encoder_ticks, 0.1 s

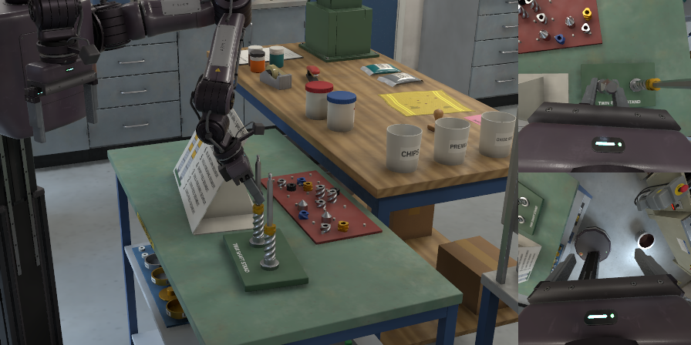R joints -20 142 48 117 -77 49 154, 396 -199 468, 0 0 -100, 0 -100 0, 110. L joints 103 48 -131 117 -68 -34 21, 459 301 155, 37 34 -87, 68 -73 0, 25. Torso joints 828. Base. Camera 1398 -1026 924, -53 75 -40, 82 58 0
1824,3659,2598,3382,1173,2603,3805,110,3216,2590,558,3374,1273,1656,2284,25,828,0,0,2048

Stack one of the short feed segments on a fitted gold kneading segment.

1823,3659,2597,3382,1174,2602,3805,110,3182,2600,585,3362,1274,1638,2267,16,829,0,0,2048
